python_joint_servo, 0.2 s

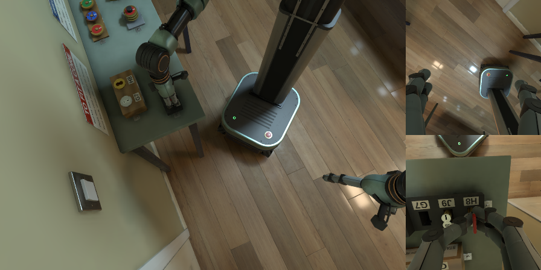R joints 0 10 89 14 -86 -53, 431 -282 62, 5 7 -100, 60 80 9, 0, tips 0 -6 144, 12 6 146, -12 6 145. L joints 13 18 101 19 -114 94, 470 327 221, 0 0 -100, 0 -100 0, 126, tips 0 75 145, 12 -74 147, -12 -74 147. Torso joints 945. Base. Camera 668 32 863, -21 -18 -96, -49 87 -5
right.servo_j([0.008, 0.174, 1.548, 0.245, -1.504, -0.933])
right.gripper.move(0.000)
right.move_thumb(0.000, -0.006, 0.144)
right.move_index(0.012, 0.006, 0.146)
right.move_middle(-0.012, 0.006, 0.145)
left.servo_j([0.230, 0.313, 1.766, 0.334, -1.986, 1.636])
left.gripper.move(0.126)
left.move_thumb(0.000, 0.075, 0.145)
left.move_index(0.012, -0.074, 0.147)
left.move_middle(-0.012, -0.074, 0.147)
torso.move(0.945)
base.move(0.000, 0.000, 0.000)

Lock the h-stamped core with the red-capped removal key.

right.servo_j([0.011, 0.174, 1.533, 0.247, -1.495, -0.936])
right.move_thumb(0.000, 0.021, 0.127)
right.move_index(0.012, -0.017, 0.132)
right.move_middle(-0.012, -0.020, 0.130)
left.servo_j([0.234, 0.310, 1.762, 0.330, -1.987, 1.634])
